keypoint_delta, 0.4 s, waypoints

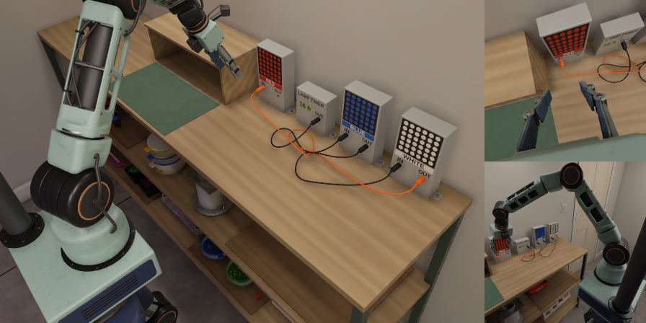R -100 679 1128, 32 91 27, 64 0 -76, 70. Base. Camera 876, -6 69 73, 100 8 0

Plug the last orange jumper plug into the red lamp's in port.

done
